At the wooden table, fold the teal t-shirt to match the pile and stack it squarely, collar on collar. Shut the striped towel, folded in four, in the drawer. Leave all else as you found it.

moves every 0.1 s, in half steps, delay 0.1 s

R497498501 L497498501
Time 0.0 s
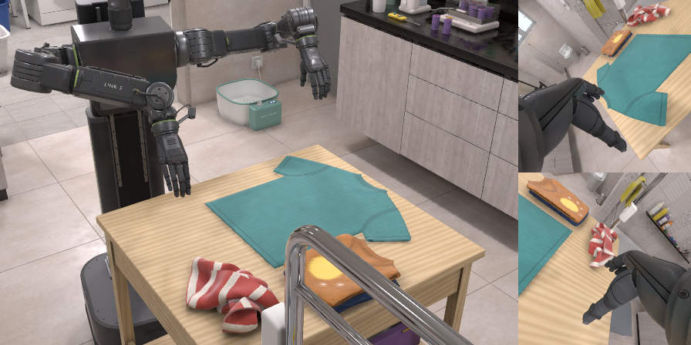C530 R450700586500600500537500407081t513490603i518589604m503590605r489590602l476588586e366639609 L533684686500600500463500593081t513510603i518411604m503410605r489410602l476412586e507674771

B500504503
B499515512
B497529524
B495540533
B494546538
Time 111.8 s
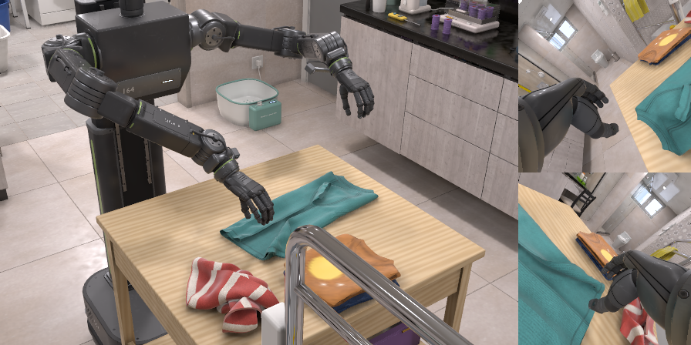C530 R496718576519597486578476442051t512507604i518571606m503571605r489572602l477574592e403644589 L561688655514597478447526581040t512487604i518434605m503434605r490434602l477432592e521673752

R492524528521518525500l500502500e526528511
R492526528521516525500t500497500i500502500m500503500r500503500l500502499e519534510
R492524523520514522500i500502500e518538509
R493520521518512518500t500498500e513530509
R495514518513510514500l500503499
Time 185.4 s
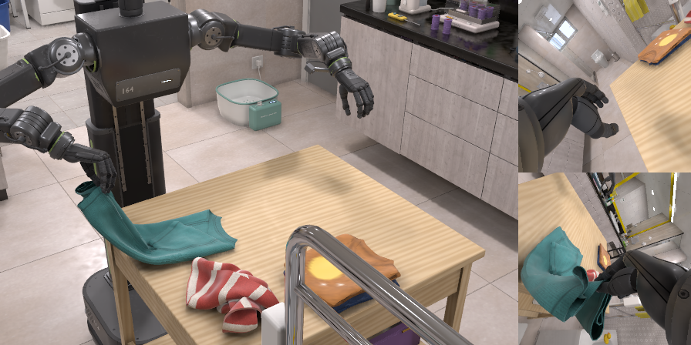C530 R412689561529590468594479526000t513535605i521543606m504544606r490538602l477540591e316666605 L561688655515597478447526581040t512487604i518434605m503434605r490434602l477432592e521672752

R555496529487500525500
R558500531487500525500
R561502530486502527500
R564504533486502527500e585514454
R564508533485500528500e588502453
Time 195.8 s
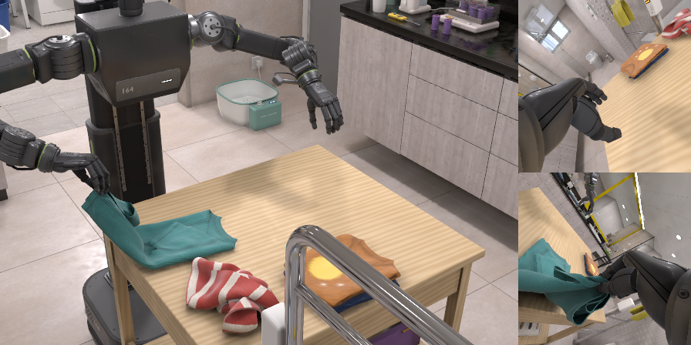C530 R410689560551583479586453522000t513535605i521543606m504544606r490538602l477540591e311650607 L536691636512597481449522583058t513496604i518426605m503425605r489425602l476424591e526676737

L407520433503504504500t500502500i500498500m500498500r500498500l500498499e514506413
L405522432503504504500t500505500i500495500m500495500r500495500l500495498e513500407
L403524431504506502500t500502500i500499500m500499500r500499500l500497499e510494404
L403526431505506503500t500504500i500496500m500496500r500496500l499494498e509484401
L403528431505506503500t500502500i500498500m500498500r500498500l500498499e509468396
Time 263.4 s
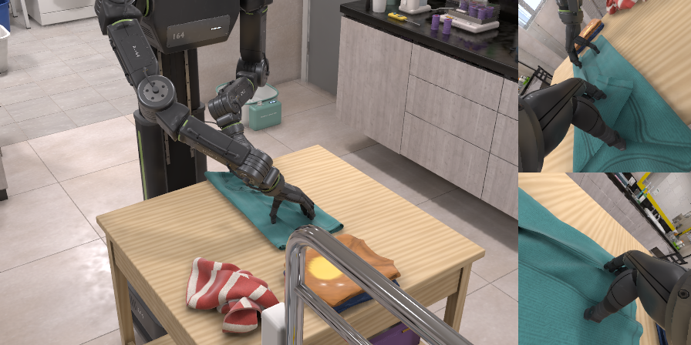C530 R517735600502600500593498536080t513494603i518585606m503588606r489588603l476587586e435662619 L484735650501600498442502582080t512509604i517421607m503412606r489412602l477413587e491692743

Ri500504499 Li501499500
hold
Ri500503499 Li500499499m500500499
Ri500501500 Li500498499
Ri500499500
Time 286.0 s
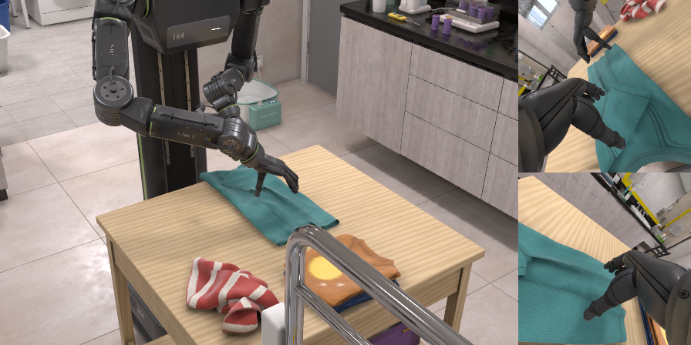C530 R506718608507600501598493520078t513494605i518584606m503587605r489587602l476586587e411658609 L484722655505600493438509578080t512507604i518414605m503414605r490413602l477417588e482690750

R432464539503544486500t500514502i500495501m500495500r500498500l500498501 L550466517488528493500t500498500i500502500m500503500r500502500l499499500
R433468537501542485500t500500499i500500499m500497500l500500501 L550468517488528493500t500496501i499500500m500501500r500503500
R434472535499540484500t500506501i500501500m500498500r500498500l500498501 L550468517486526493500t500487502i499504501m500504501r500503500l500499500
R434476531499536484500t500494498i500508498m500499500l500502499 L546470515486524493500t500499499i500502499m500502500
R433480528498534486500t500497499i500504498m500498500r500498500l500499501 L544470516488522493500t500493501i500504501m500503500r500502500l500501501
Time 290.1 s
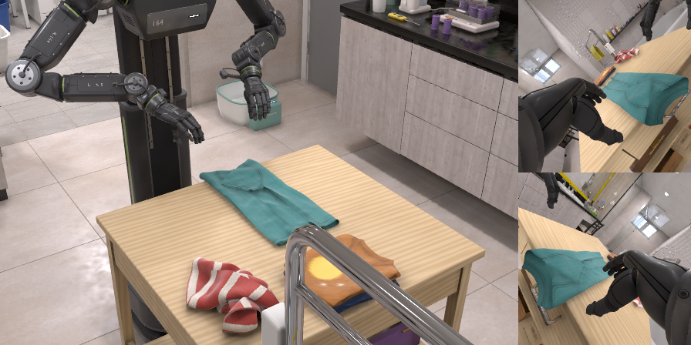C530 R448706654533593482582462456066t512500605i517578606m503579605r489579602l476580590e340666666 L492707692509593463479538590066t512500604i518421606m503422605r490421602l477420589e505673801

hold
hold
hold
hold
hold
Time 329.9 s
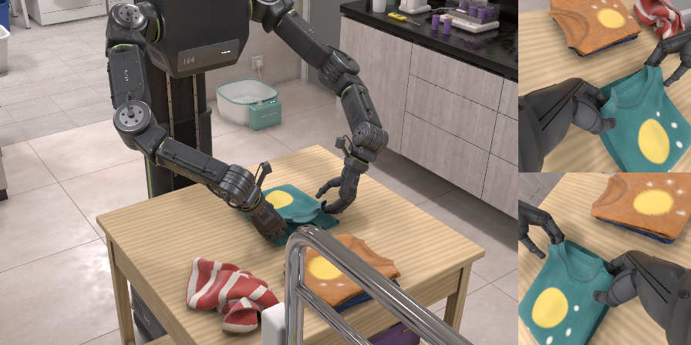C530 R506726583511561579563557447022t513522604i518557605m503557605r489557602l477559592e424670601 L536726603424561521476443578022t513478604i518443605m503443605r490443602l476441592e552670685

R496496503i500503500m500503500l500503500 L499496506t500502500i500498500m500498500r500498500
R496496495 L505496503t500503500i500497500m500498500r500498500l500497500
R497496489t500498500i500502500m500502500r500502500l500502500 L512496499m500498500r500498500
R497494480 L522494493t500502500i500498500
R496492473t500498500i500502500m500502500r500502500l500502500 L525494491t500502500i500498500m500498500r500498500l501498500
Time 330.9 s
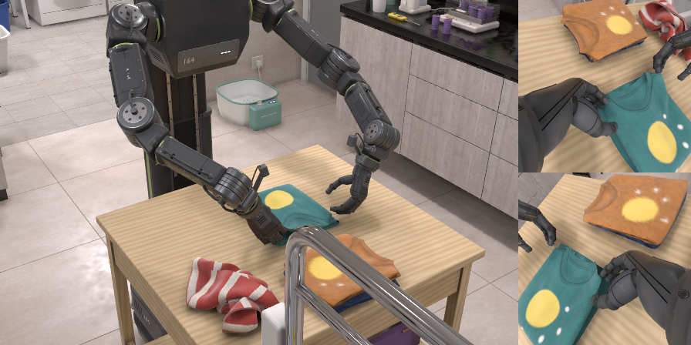C530 R504723576511561579563557447036t512515604i518563605m503563605r489564603l477565592e427668600 L544723602424561521476443578035t512485604i518437606m503437605r490437603l477435592e551667682

R472472485491500495500t500498500i500502500m500502500r500502500l500503500 L526472520491500495500t500502500i500498500m500498500r500497500l500498500
R471466487490500493500l500502500e456488486 L525468522488500493500i500498500l500498500e532490537
R471464487487500491500t500498500i500502500m500502500r500502500l500502500 L525464522487500491500t500502500i500498500m500498500r500498500l500498500
R471462487485500490500m500501500 L523462521485500490500
R472462490483500489500i500502500m500501500r500502500l500501500 L521460520483500489500t500502500i500498500r500499500l500498500
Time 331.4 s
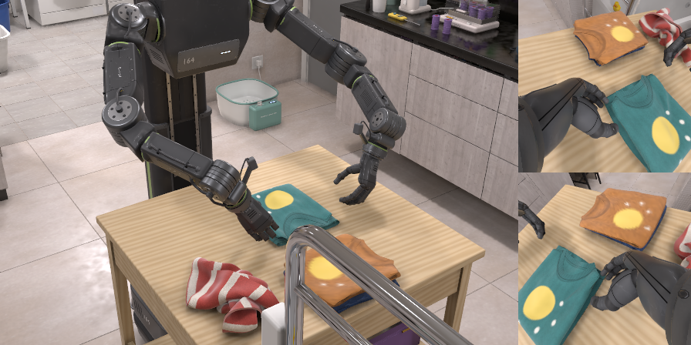C530 R499718572514565574565551444041t512513604i518566605m503566605r489566602l477568592e419666598 L549718605426566517474449582041t512487604i518434606m503434606r490433603l477432592e557666689

R475462491483500489500 L519462519482500491500i500499500m500499500l500499500
R477464492483500489500t501499500m500501500l500501500 L518464518482500491500i500499500r500499500
R480466494487500491500 L514468516484500492500
R484472496489500492500 L509472514489500492500
R490480497 L504480509
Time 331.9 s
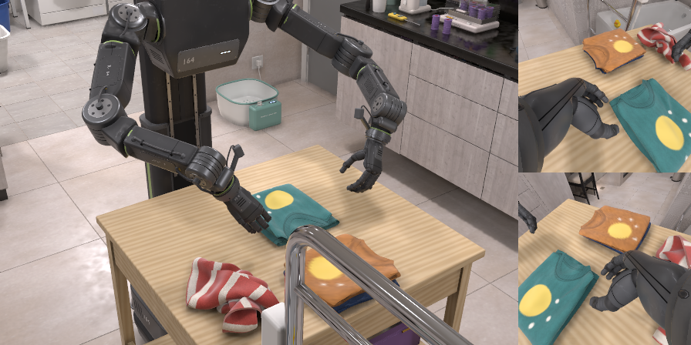C530 R495711570519572567568539439043t513511604i518567605m503567605r489568602l477570592e408664596 L553711608431572509471461587043t512488604i518433606m503433606r490432602l477431592e562664698

hold
L501494503498500499500
hold
hold
hold
R494496503498500499500i500501500r500501500 L496500503499504497500t501501500i500499500m500499500r500499500l500499500
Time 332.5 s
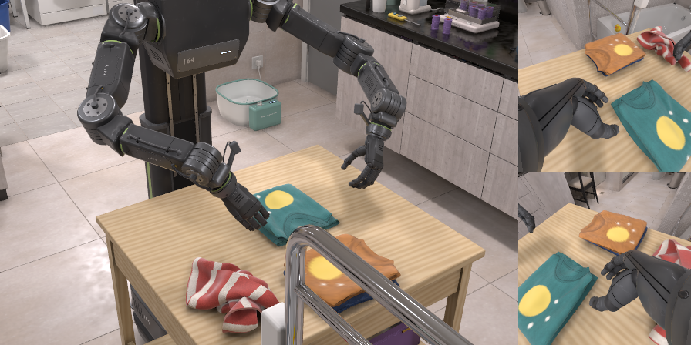C530 R494710570520573565569537438044t513511604i518567605m503567605r489568602l477570592e406663596 L554710609433574507470464588043t512488604i518433606m503433606r490432602l477431592e564664701

R491492504494498499500t500499500m500501500l500501500 L492500503498510495500t501502500i500498500m500498500r500498500l500498500
R487490507491498500500 L490500502499514493500
R485488508489498499500t500498500i500501500m500502500r500501500l500501500 L487498502497518492500t500502500i500498500m500498500r500498500l500498500
R482486509489496499500 L486498502497522489500t500502500
R479484509488496498500t500498500i500502500m500502500r500502500l500501500 L481498501495524488500t500502500i500498500m500498500r500498500l500498500
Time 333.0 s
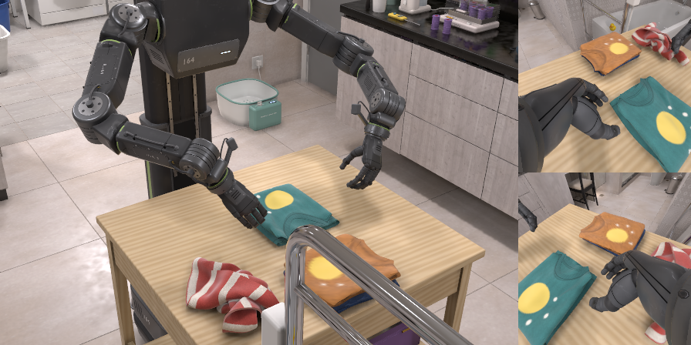C530 R492708570520576562570533437046t513510604i518568605m503569605r489569602l476571592e403663596 L552710609436576512475465591048t513490604i518430606m503431605r490430602l477428592e563663700

R478482511487496500500 L478498502496528486500t500502500
R476480512485496499500t500498500i500502500r500502500l500502500 L476500503494530486500t500502500i500498500m500498500r500498500l500499500
R476480512482496500500m500501500 L474502502494532486500t500502500i500498500m500498500r500498500l500499500
R473478513482496500500t500498500i500502500m500502500r500502500l501502500 L472502501492534485500t500502500i500498500m500498500r500498500l500498500
R472478515480496499500 L470504502490536484500t500503500i500497500m500497500r500497500l500498499
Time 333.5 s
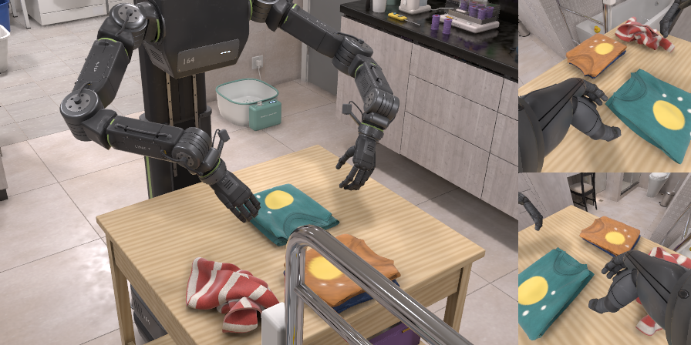C530 R488705572518582554572526435050t513508604i518571605m503571605r489571602l476573592e396661597 L549710609447582520491470595053t513493604i518428606m503428605r490427602l477425592e563663697

R471478516479496498500 L466504500489536483500
R470478518479496498500t500499500 L463504501489538483500t500503500i500497500m500497500r500497500l500497499
R467478519479496498500t500499500i500501500m500501500r500501500l500501500 L462506503489540483500
R467478519479496498500 L461506502486540484500t500504500i500497500m500497500r500497500l500495498
R468480522477496497500t500499500i500501500m500501500r500501500 L459508501486542484500t500503500l500497499e493500487
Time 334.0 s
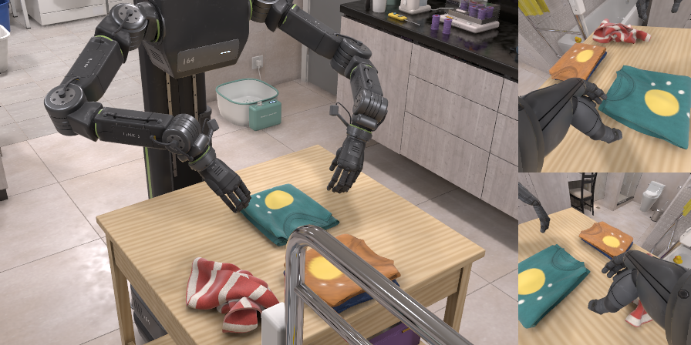C530 R482701574518589541573515434054t513506604i518572605m503572605r489573602l477575592e387658598 L542712609463589526513477597060t513497604i518424606m503424605r489424603l477423591e561664695

R468480522477498497500e456478511 L456508502483542484500t500504500i500497500m500496500r500496500l500496498e493500487
R468482522477498497500t500499500i500501500m500501500r501501500 L456508502483542484500
R468482522476498499500 L454510501482542486500t500503500i500497500m500496500r500497500l499496498
R469484524476498499500t500499500r500501500l500501500 L454510501481540488500t500502500i500497500r500498500
R469484524477500497500 L450510501482540491500t500503500i500496500m500497500r500497500l499495498
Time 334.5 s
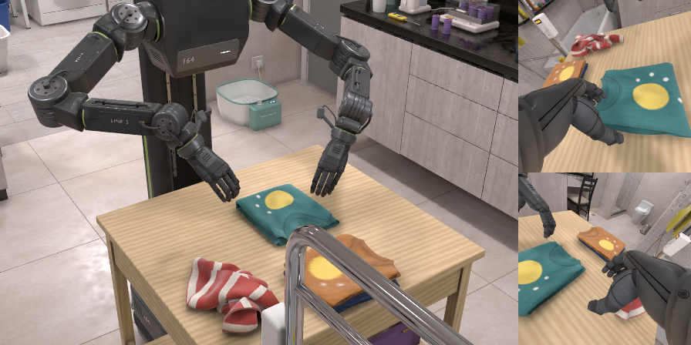C530 R476698577520595526575503433056t513505604i518573605m503574605r490574602l477575592e377654600 L534714609481595524538485591070t513502604i518420606m503419606r489419603l477421590e560664693

R471484525477500497500i500501500m500501500 L448510500482540491500t500503500
R472486524477500497500l500501500 L446510499482540491500t500503500i500497500m500497500r500497499l500495498
R472488524479500498500 L446512499481538492500t500503500r500497499l500497498
R474488523479500498500 L447512497480536494500i500498500m500497500r500497500l500497498
R474488523481502497500t500499500r500501500 L451514499482534495500t500502500i500498500m500497500r500497500
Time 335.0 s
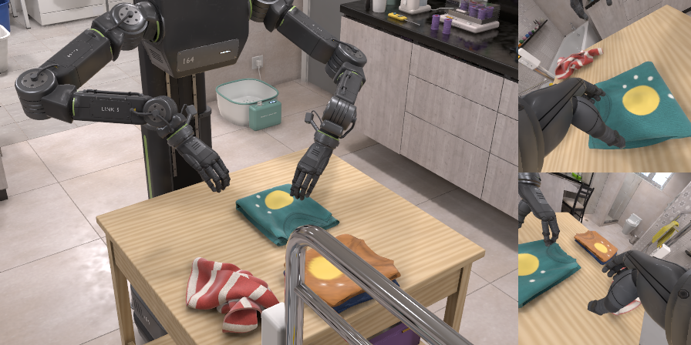C530 R470695581522597511574491434057t513505604i518574605m503574605r489574602l477576591e369651604 L524716608492599515561493579080t512507604i518414605m503415606r489415602l477417588e558667691

R477490522481502497500 L455516499484532496500t500502500l499496498
R478492520481502497500 L460518499484530496500t500502499i500498499m500498499r500498500
R481492519483502498500 L466520500486526497500m500498500
R481492519486500497500 L472522501488524498500
R484494518486500497500 L478528504489520499500t500501500i500499500r500499500l500499499
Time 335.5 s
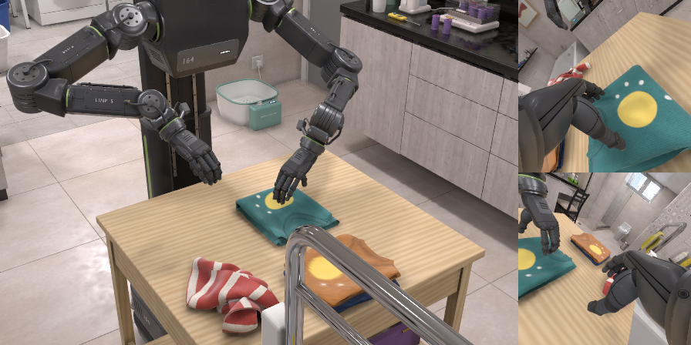C530 R466694584524597498573481434058t512504604i518574605m503574605r489575602l477576591e363648608 L516720607497600505576498565081t512509603i518412604m503411605r489411602l476413586e555670690

R486496518488500498500 L482534504489518499500i499500500m501501500r500501500
R488496514489502499500 L485538503492514498500t500501500i499499500m501499500r500499500
R491496513492502498500 L489536503494512499500i500499500m500499500
R494496508 L494526503
hold
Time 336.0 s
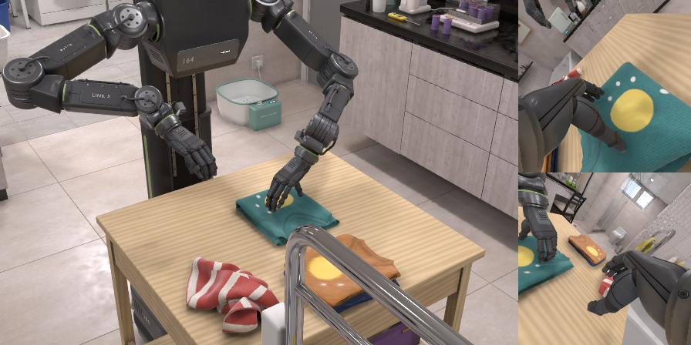C530 R463693586525596490572475436058t512504604i518574605m503574605r489575602l477576591e360647610 L513727607499600500583501556081t512511603i518411604m503410606r489410602l477415587e552673689

hold
L499502502498500499500
hold
hold
L501500503
L501504503
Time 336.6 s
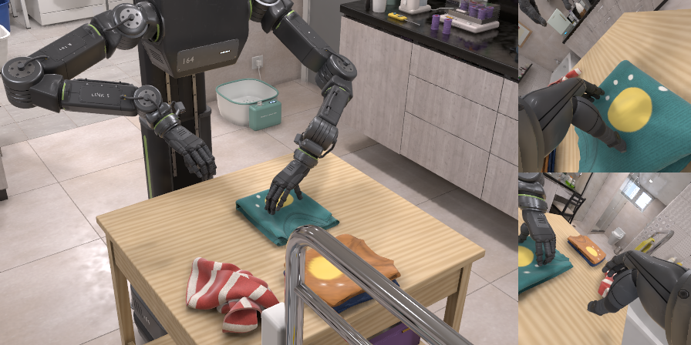C530 R463693587525596490572474436058t512504604i518574605m503574605r489575602l477576591e360646610 L513729607499600499583501555081t512511603i518411604m503410606r489410602l477415587e551674689

L501508503
L501512503
L501514503
L501516503
L499516502
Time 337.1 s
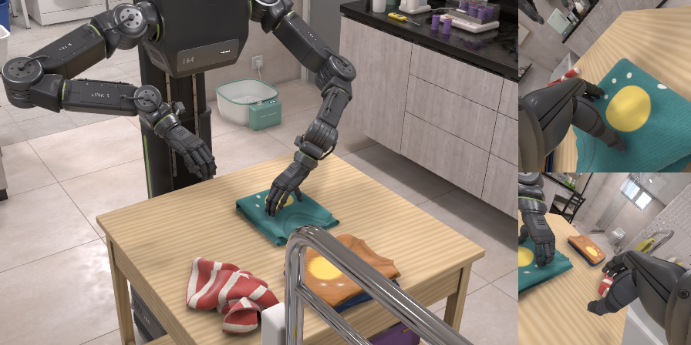C530 R463693587525596490572474436058t512504604i518574605m503574605r489575602l477576591e360646610 L513730607499600499583501555081t512511603i518411604m503410606r489410602l477415587e550675689

L499516502
L501514503
L501510503
Lt501500500
hold
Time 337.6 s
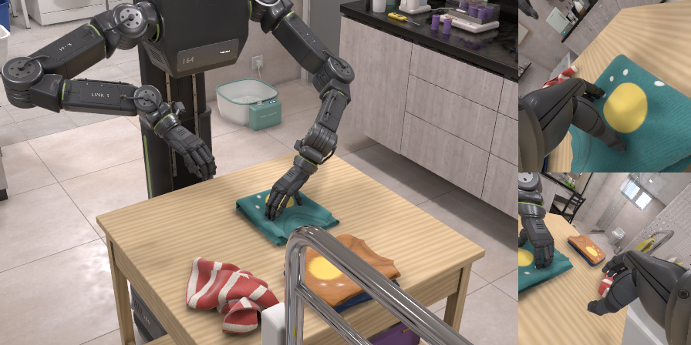C530 R463693587525596490572474436058t512504604i518574605m503574605r489575602l477576591e360646610 L513733607499600499583501555081t512511603i518411604m503410606r489410602l477415587e549676689

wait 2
L503502506499498502500t501499501
L505502507499494502500
L509502509498490504500t501498501
L511502508498488504500
L513504509498486504500e512498515
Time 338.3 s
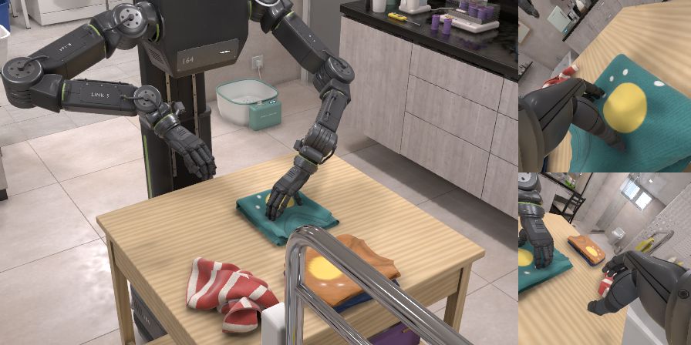C530 R463693587525596490572474436058t512504604i518574605m503574605r489575602l477576591e360646610 L513733607499600499582502557081t512510603i518411604m503410605r489410602l477415587e550676690

L513504509499486502500m501501499e512498515
L514504512499484502500t502501500
L516504513499482502500
L516504513499480502500t502502500
L518504514499480502500t503502500m499500501
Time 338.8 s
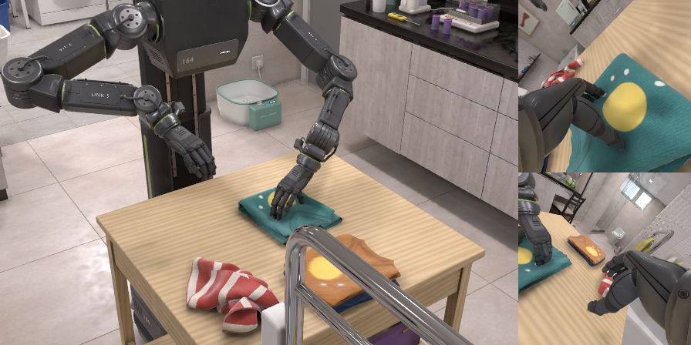C530 R463693587525596490572474436058t512504604i518574605m503574605r489575602l477576591e360647610 L515733608498600498576503565081t512509604i518411604m504410604r489410602l477414587e552676693

L518502514499478502500
L519504515499476502500
L519504515497474501500t502501500
L521504516498474499500
L521504516500474500500
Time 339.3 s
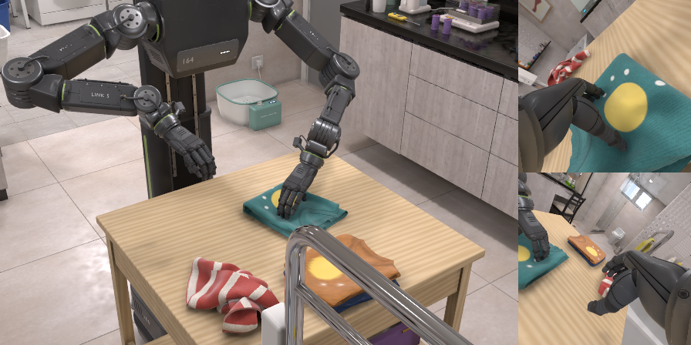C530 R463693587525596490572474436058t512504604i518574605m503574605r489575602l477576591e360647610 L518733610498600498566503575081t513510603i518411604m503410605r489410602l477414587e554676698

L521504516499472502500
L521504516499472502500t500501500
L523502517499470502500
L523504517499470502500
L525504517498468499500t500501500
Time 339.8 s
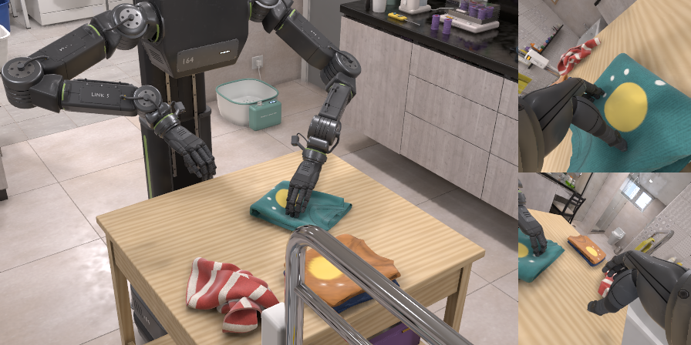C530 R463693587525596490572474436058t512504604i518574605m503574605r489575602l477576591e360647610 L523733613499600497550503587081t514510603i518411604m503410605r489410602l477414587e556677703

L525504517498468499500
L525504517498468499500
L526504518499468502500
L527504517499468502500t499502500
L527502517498468499500
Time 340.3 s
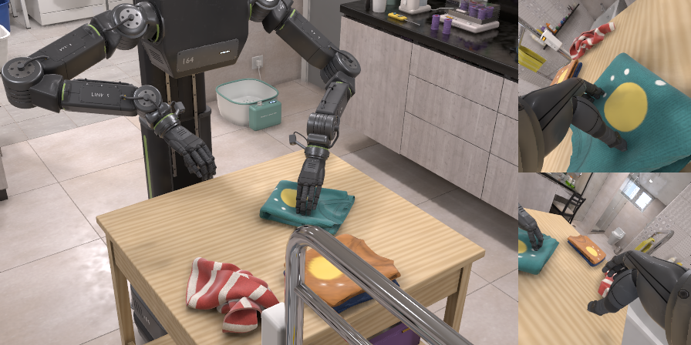C530 R463693587525596490572474436058t512504604i518574605m503574605r489575602l477576591e360647610 L527733615499600497530503595081t514510603i518411604m503410605r489410602l477414587e556679709

L527504517498466499500
L526502518498466499500
L525502517498466499500t499500500
L525502517500468500500
L526504516500468500500
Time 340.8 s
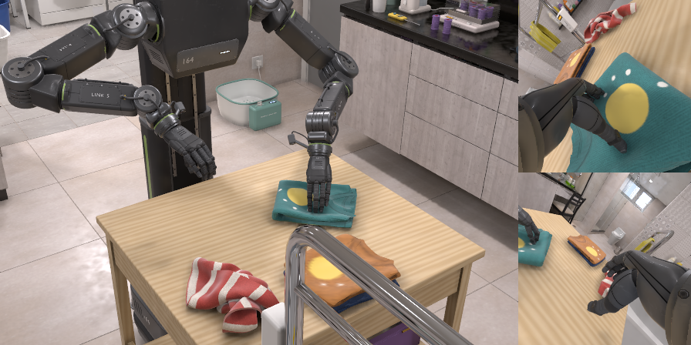C530 R463693587525596490572474436058t512504604i518574605m503574605r489575602l477576591e360647610 L532733618500600497508503600081t513512603i518411604m503410605r489410602l477414587e556681714

L526504516498468499500t499500500
L526502516498470499500
L526502516498470499500t499499500
L526504516500470500500m500500499
L527504517498472499500
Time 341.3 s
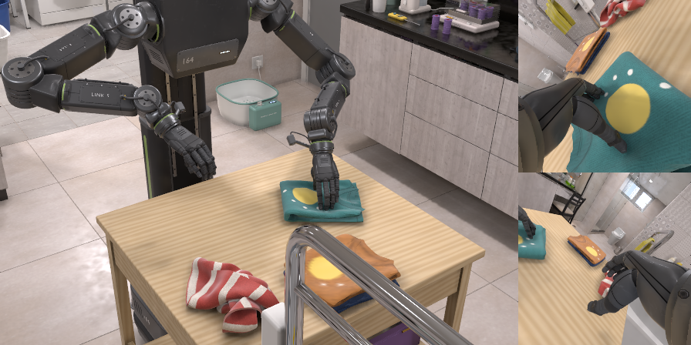C530 R463693587525596490572474436058t512504604i518574605m503574605r489575602l477576591e360647610 L537733621501600497487503599081t513512603i518411604m503410605r489410602l477413586e554684718

L527502517498472499500t499498501e498504512
L527502517498474499500t499499500
L527502517498474499500t498501500m500500501
L529504518500476500500t497501499
L529504518500478500500
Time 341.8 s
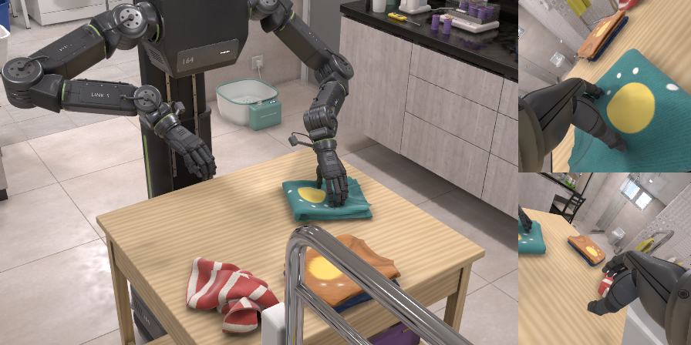C530 R463693587525596490572474436058t512504604i518574605m503574605r489575602l477576591e360647610 L542733623501600497469503595081t514512603i518411604m503410605r489410602l477413586e553685720

L531502519498478499500
L531502519498480499500t498499500
L531502519498480499500t498498501
L531502519501482498500t499497501
L529502518501484498500
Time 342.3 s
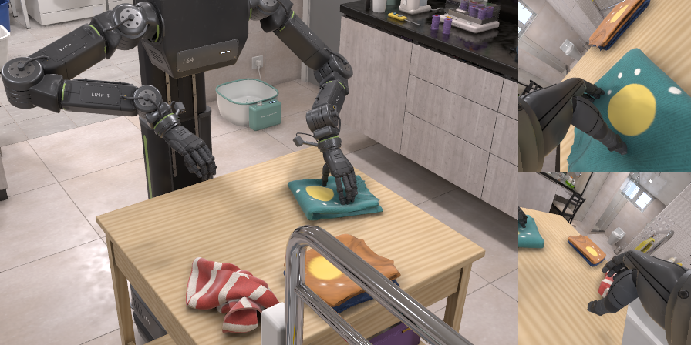C530 R463693587525596490572474436058t512504604i518574605m503574605r489575602l477576591e360647610 L548733626501600497455503589081t512514602i518411604m504410605r489410602l477413586e553685723

L529502518501486498500t499496501m499500500
L526502516498488499500
L524502515498490499500t498496501
L517502511498492499500
hold
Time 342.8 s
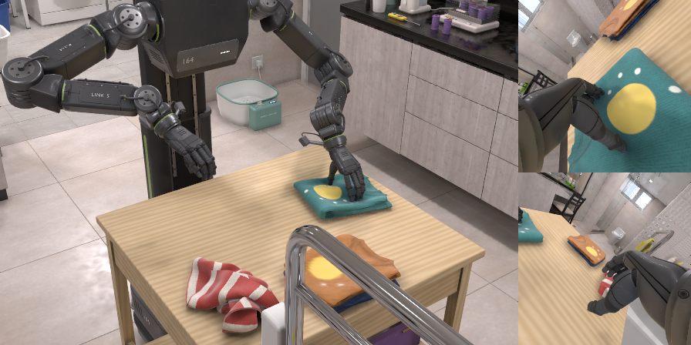C530 R463693587525596490572474436058t512504604i518574605m503574605r489575602l477576591e360647610 L553733629501600497447503585081t513512603i518411604m503410605r489410602l477413586e553685725

hold
Lt498496501
hold
Lt498495502
hold
hold
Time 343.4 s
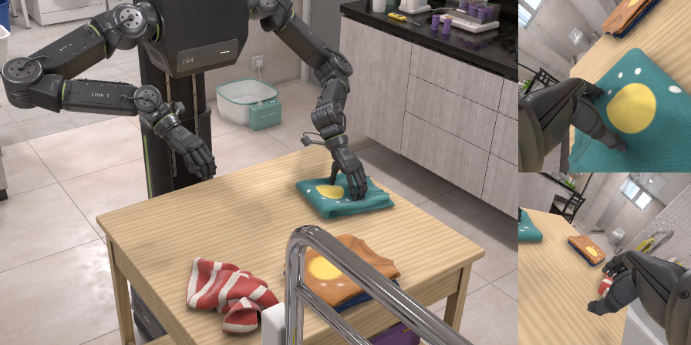C530 R463693587525596490572474436058t512504604i518574605m503574605r489575602l477576591e360647610 L554733629502600497445503583081t513510603i518411604m503410605r489410602l477413586e553685725

Lt498495501
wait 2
Lm500500499
L503504504498498499500
L503504504498494499500
L504502505498492499500t499495501
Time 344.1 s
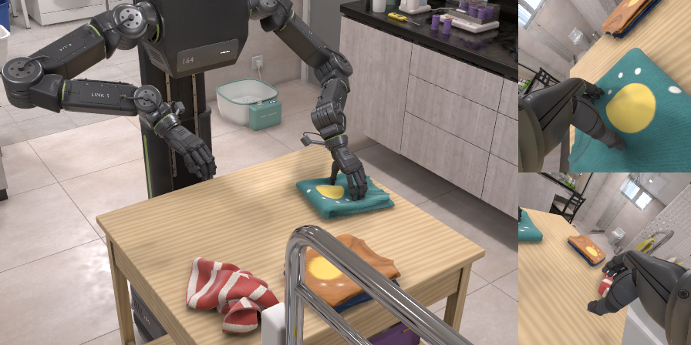C530 R463693587525596490572474436058t512504604i518574605m503574605r489575602l477576591e360647610 L554733630502600497445503583081t512509603i518411604m503410605r489410602l477413586e553685725

L506502505500488500500m501501501
L508502506500486500500
L511504508499486497500t500495501m500500501
L513504509499486497500
L517502511499486497500m499500500
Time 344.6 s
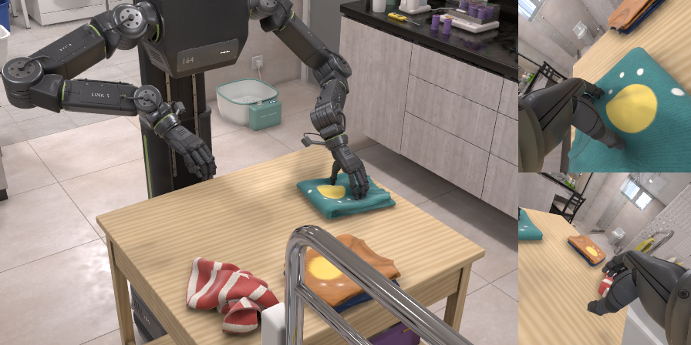C530 R463693587525596490572474436058t512504604i518574605m503574605r489575602l477576591e360647610 L555733630502600498438503579081t512508603i518411604m504410605r489410602l477413586e552686725

L518502514498486499500
L521504516498488499500t499497500
L523504517498490499500t498499499
L526504518500492500500
L528502519501494498500
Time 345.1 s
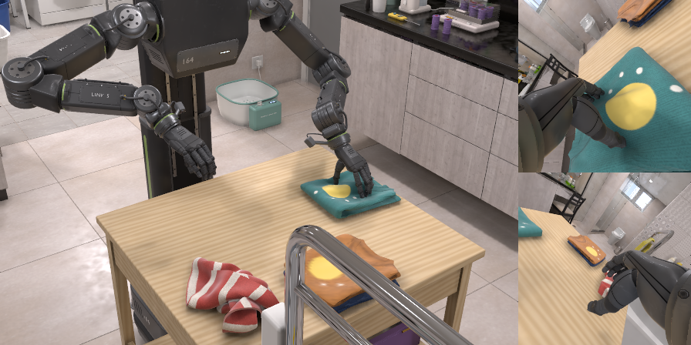C530 R463693587525596490572474436058t512504604i518574605m503574605r489575602l477576591e360647610 L558733632502600497432503573081t514507603i518411604m503410605r489410602l477413586e552686726

L531502523t498499500
L531502523498496499500t498498501
L533502524
L531502523
L527502521t498499500e512484515
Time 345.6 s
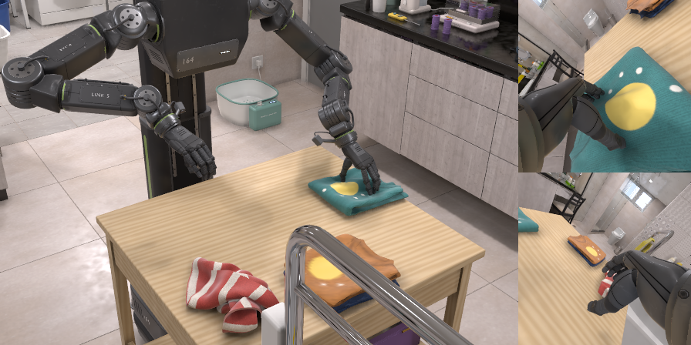C530 R463693587525596490572474436058t512504604i518574605m503574605r489575602l477576591e360647610 L564733636502600498429503571081t513508603i518411604m503410605r489410602l477413586e554684730

L525502517
L521502516501498498500m499501500
L514502512
hold
hold
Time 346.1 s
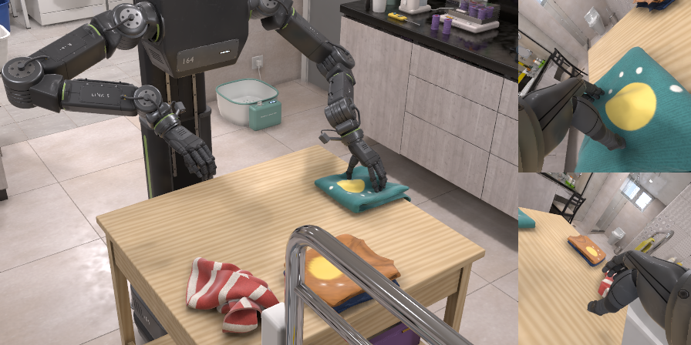C530 R463693587525596490572474436058t512504604i518574605m503574605r489575602l477576591e360647610 L568733639502600498429503570081t513508603i518411604m503411605r489410602l477413586e556682732

L503502504
hold
hold
hold
Lm501500500
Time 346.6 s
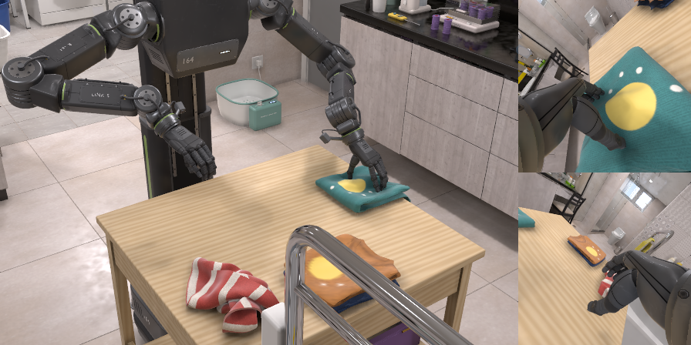C530 R463693587525596490572474436058t512504604i518574605m503574605r489575602l477576591e360647610 L569733639502600498429503570081t513508603i518411604m503411605r489410602l477413586e556681732

hold
hold
hold
hold
hold
hold
Lm499499501
hold
hold
hold
hold
Lm500501499
hold
hold
hold
hold
hold
hold
hold
Lm501500500
hold
hold
hold
hold
hold
Lm500501501
Lm499501501
hold
hold
hold
hold
hold
Lm500500499
hold
hold
hold
hold
hold
hold
Lm500501501
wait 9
Lm501500500
hold
hold
hold
hold
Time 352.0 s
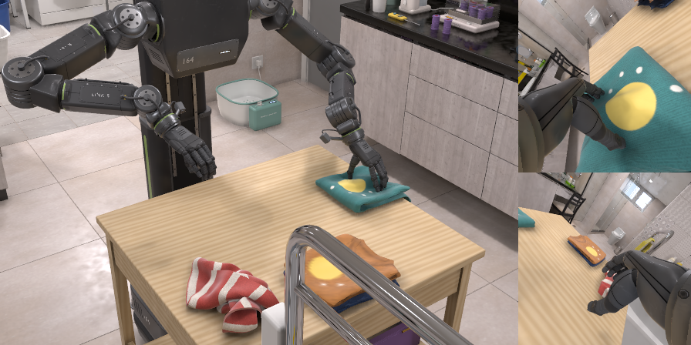C530 R463693587525596490572474436058t512504604i518574605m503574605r489575602l477576591e360647610 L569733639502600498429503570081t513508603i518411604m503410605r489410602l477413586e556681732

hold
Lm499500500
hold
Lm499500499
hold
hold
hold
hold
Lm500501501
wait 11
Lm501500500
hold
hold
hold
hold
Lm499500500
hold
hold
Lm500501500
hold
hold
hold
hold
hold
hold
hold
hold
hold
Lt499499500
Lm500500501
hold
hold
hold
hold
hold
Lm500500499
hold
hold
hold
Lm500501500
hold
hold
hold
hold
hold
hold
hold
hold
hold
Lm499500501
hold
hold
Lm500501500
hold
hold
hold
hold
hold
hold
hold
hold
hold
hold
Lm501500500
hold
hold
R502502505497498501500 L501492503
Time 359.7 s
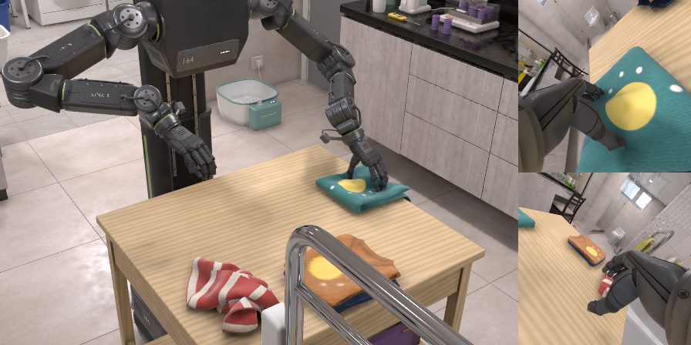C530 R463693587525596490572474436058t512504604i518574605m503574605r489575602l477576591e360647610 L569733639502600498429503570081t513508603i518411604m504410605r489410602l477413586e556681732

R502504510i500501500m500501500l500501500 L501480503t498499500
R503508515496498498500 L501466503
R504510518495496497500t500499500r500501500l500501500 L499456502498502499500t499496501i500502501m499503500r500503500l500501500
R507514522495496497500 L496454503t500501501i499500500m499500500r500501500l500499499
R508516524495494497500t500499500l500501500 L492454503498504499500t501501502i500502501m500502500r500502500l499500500
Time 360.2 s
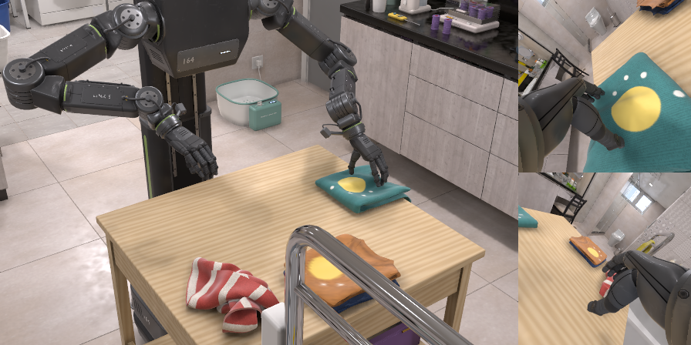C530 R463694589526596488573472437059t512504604i518575605m503575605r489576602l477577591e360647611 L569728639503600498429504570081t512506603i518412605m504412605r489411602l477415587e557680733

R509520525495494497500 L482458504496510495500t501503500i499500500m500501500r501500500l499498499
R510520528493494496500t500499500i500501500m500501500r500501500 L471458503494518495500t501500501i500502501m500503500r500502500l500499500
R511522531494494495500 L458460507490526493500m500502500
R510522532492492494500t500499500i500501500l500501500 L446460508487532491500r500502500l500501501
R510524532492492494500 L434464510483538489500t500497501i500501501m500501500r500503500
